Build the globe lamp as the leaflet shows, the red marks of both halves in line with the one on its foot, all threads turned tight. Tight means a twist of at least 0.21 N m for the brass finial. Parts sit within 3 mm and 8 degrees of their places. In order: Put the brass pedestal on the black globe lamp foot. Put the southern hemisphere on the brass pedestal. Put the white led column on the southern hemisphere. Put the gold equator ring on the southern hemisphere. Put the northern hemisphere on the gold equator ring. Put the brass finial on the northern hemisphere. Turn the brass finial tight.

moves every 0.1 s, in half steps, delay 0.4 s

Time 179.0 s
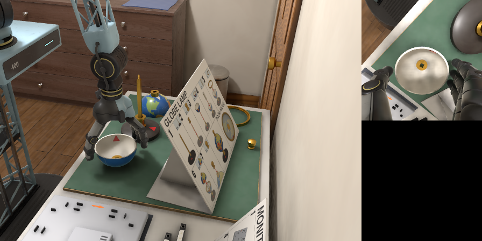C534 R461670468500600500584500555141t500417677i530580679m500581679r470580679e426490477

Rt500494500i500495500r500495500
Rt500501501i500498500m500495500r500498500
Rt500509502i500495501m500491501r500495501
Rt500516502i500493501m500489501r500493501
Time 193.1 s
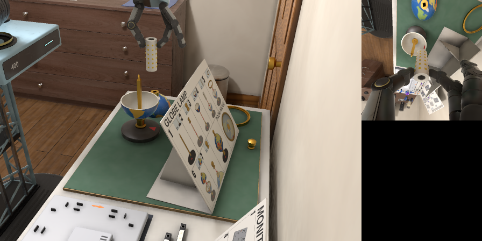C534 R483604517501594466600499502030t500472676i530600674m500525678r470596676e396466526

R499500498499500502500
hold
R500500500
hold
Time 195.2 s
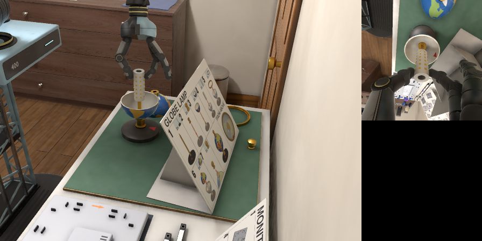C534 R475631512501594466600500505030t500472676i530599675m500525678r470594676e409471527

hold
R500500500
hold
Rt500512496i500499500m500487496
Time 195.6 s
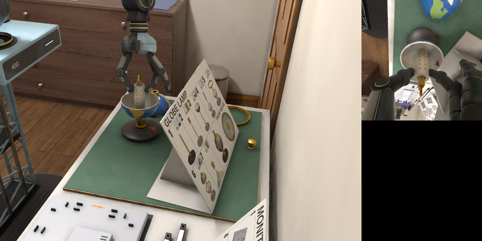C534 R475643513502594466600500505030t500472676i530599675m500525678r470594676e418476529

Rt500501501i500498500m500492499
Rt500478507i500496501m500515505r500498500
Rt500451505i500494502m500538507r500497501
Rt500441498i500494502m500560500r500497501
Rt500455494i500496502m500549495r500498501
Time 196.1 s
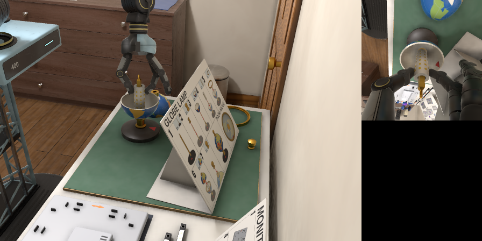C534 R475643512502594466600500505030t500472676i530598675m500525678r470594676e418476529

Rt500475494m500528494
Rm500512497
Rm500505498
R500498500t500497499m500502499
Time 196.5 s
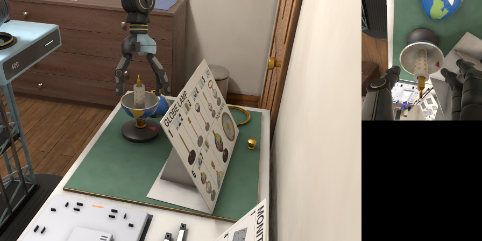C534 R475643512502594466600500505123t500424681i530592677m500571684r470591677e419476529

R500484500t500499499
R501472502
R504474507
R513486515t500499500
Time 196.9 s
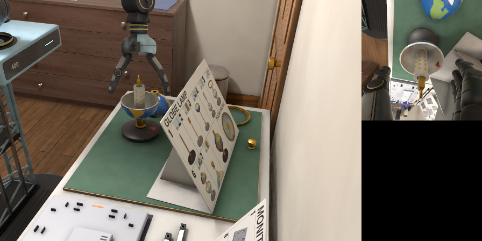C534 R475643512502594466600500505152t500408677i530591678m500590678r470591678e419476529

R533498532
R548506550
R563510563
R573510568
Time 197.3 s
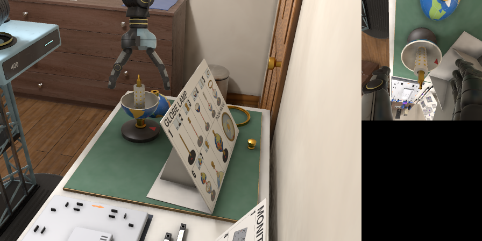C534 R476638514502594466600500505152t500408676i530591678m500590678r470591678e415474528

R580512566
R583514561
R588520551
R593526537
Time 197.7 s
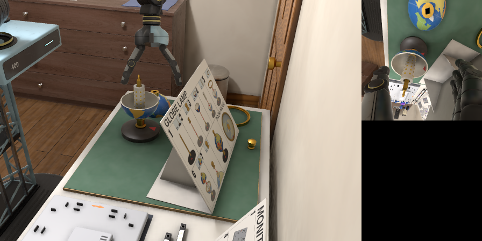C534 R487639525502594466600500505152t500407676i530591678m500590678r470590678e421478532

R596534521
R597540511501498498500
R595546503505494496500e563560487
R591548498510490497500
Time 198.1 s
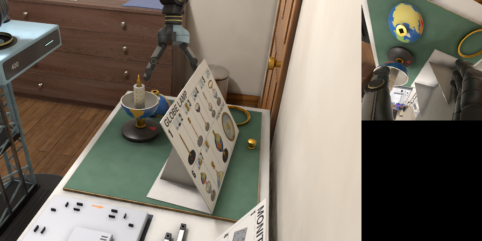C534 R505643537501594466600501505152t500407676i530591678m500590678r470590678e433487537

R590550494516482499500
R591552496523476501500
R591554496526474503500
R590554494526474503500
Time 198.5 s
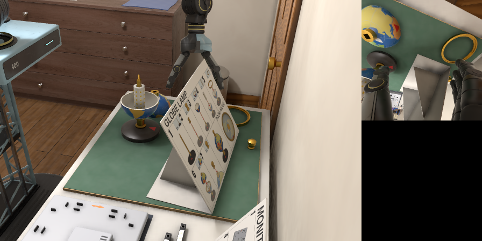C534 R525652540502595468600501508152t500407676i530591678m500590678r470590678e447500538

R585552498524476503500
R580548501524478503500
R561540501520482502500
R542530500513488502500
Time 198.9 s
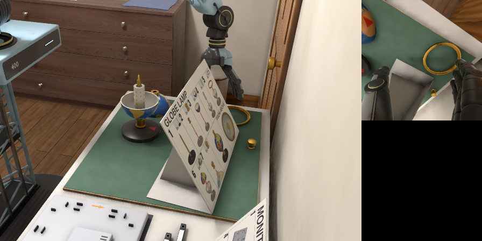C534 R545663540503599484597501524152t500407676i530591678m500590678r470590678e460515526

R519514501506494500500
R506504500
hold
hold
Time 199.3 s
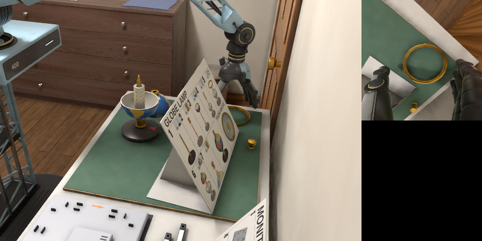C534 R560673541500600498593501538152t500407676i530591678m500590678r470590678e470533514

hold
hold
hold
R500514500t500504500i500496500m500497500r500496500
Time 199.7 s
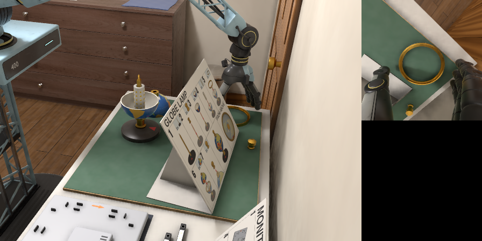C534 R561674541500600500592500539152t500407676i530591678m500590678r470590678e472537512

R501530502t500502501i500499501m500499501r500498501
R501538502t500507502i500497501m500497501r500496501
R500532500t500501500i500498500m500498500r500497500
R500520500t500504499i500494499m500494499r500494500
R498510501t500505498i500492499m500492499r500492499
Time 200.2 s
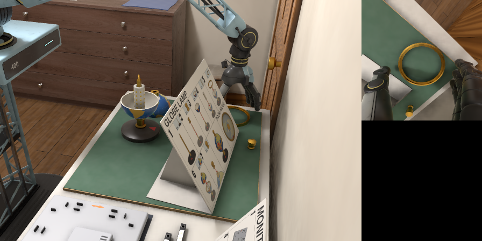C534 R561676541500600500592500539152t500409676i530588678m500589678r470588678e472538512

R498504501t500509498i500491499m500491499r500491499
R498502501t500509500i500490500m500490500r500490500
R500502500500498500500t500509500i500489500m500490500r500490500
R500502500t500496500i500494500m500500501r500495500
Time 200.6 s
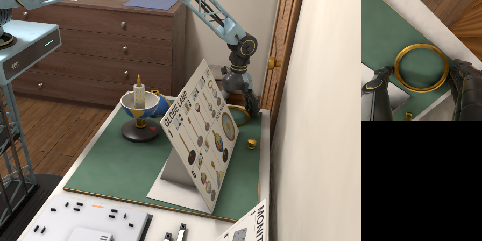C534 R562682541500600500592500539147t500413677i530584679m500584679r470583679e474542512

Ri500494500m500501500r500495500
Rt500502501i500498501m500497501r500499501
Rt500510502i500495501m500493501r500495501
Rt500516503i500492502m500490502r500492502
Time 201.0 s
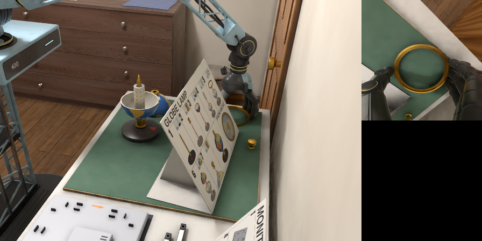C534 R562682541500600500592500540134t500420676i530574678m500577677r470572678e474542512

R498500501t500517503i500490502m500489502r500490501
R498488499e498496492
R498476501t500517502i500490501m500487501r500490501
R489466505500496500500
R475460514500492500500
R456446520500488500500
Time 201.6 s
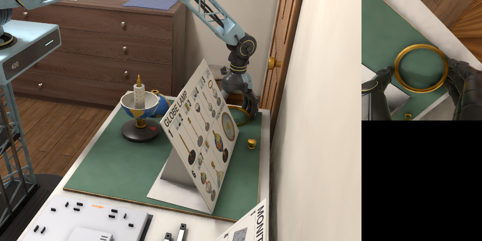C534 R561682541501600500592499540133t500420676i530571678m500576678r470570678e474542512

R440434524501484502500
R430424523501480502500
R426420518499480502500
R424418510499480502500
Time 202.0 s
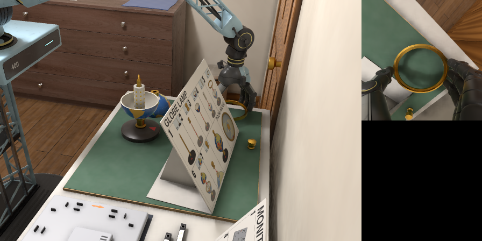C534 R558675543501600500590499544132t500419676i530570678m500575678r470569678e471536511

R422416505501480502500
R421418494501480502500
R421420488501478502500
R422422477499478504500e429430465
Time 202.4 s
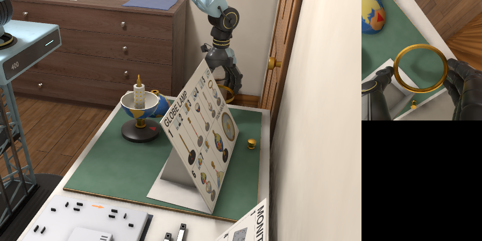C534 R543659547501600500583499556132t500419676i530570678m500575678r470569678e462518510

R422424469499480504500
R420430457501480502500
R421436453501480502500
R419442445499480504500
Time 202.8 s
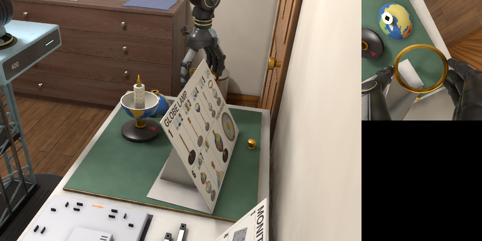C534 R526642546501600500573499568132t500419676i530570678m500575678r470569678e447500507

R419450439499480504500
R416458435501480502500
R415470434501480502500
R413490434501480504500
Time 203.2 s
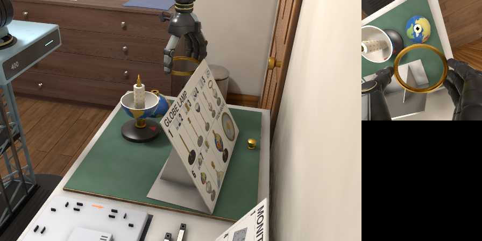C534 R509627537501600500562499579132t500419676i530570678m500575678r470569678e430485500

R415512438499480504500
R424544448499480502500t500518503i500493501m500489502r500492501
R439572462501480502500e507512469
R461592476501480502500e543530464
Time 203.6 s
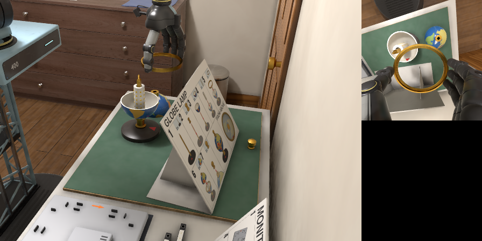C534 R492620523501600500549499587132t500419676i530570678m500575678r470569678e411474495

R480596487498482501500e562538471
R491578498498488501500e561534486
R496554501
R500526500
